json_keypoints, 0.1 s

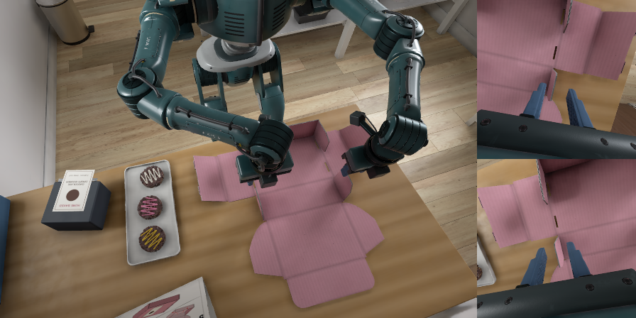R 533 -125 122, -15 0 -99, 6 100 -1, 35. L 573 114 105, -18 2 -98, 6 100 1, 35. Base. Camera 796 -254 724, -48 14 -87, 29 96 -1
{"right": {"points": [551.0, -125.4, 240.3, 531.4, -152.7, 121.9, 534.9, -97.7, 121.5]}, "left": {"points": [594.4, 111.5, 223.4, 574.9, 141.7, 105.7, 571.5, 86.4, 105.1]}, "base": [0.0, 0.0, 0.000]}

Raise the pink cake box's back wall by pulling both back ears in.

{"right": {"points": [549.5, -127.1, 240.7, 530.9, -154.0, 122.0, 534.4, -99.1, 121.8]}, "left": {"points": [610.9, 99.8, 217.9, 590.6, 129.7, 100.2, 587.2, 74.4, 99.8]}}
